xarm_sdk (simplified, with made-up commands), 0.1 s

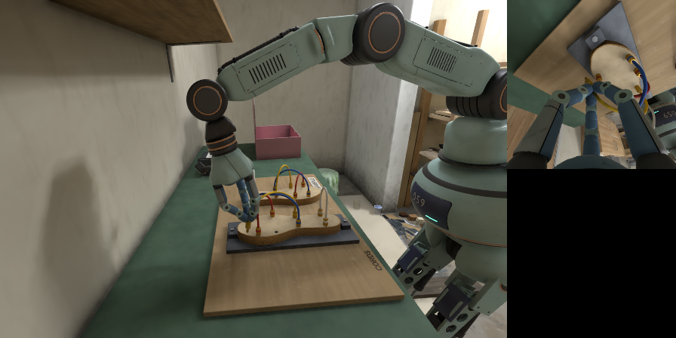R 595 132 108, -23 4 -97, -90 -39 20, 1, tips 0 -6 148, 9 5 149, -8 4 149. Base. Camera 593 605 393, -4 -93 -36, -100 6 -5
arm.set_servo_cartesian([594.5, 132.2, 108.0, 168.4, 7.4, -67.9])
arm.set_gripper_position(9)
arm.move_thumb(0.0, -6.3, 148.0)
arm.move_index(9.4, 4.6, 148.9)
arm.move_middle(-8.5, 4.3, 149.1)
base.move(0.0, 0.0, 0.0)

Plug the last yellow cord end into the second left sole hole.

arm.set_servo_cartesian([594.6, 134.5, 114.5, 168.3, 7.5, -67.9])
arm.set_gripper_position(0)
arm.move_thumb(0.0, 0.6, 144.4)
arm.move_index(-0.2, 0.1, 143.4)
arm.move_middle(1.5, -1.2, 143.6)
base.move(0.0, -0.1, 0.0)
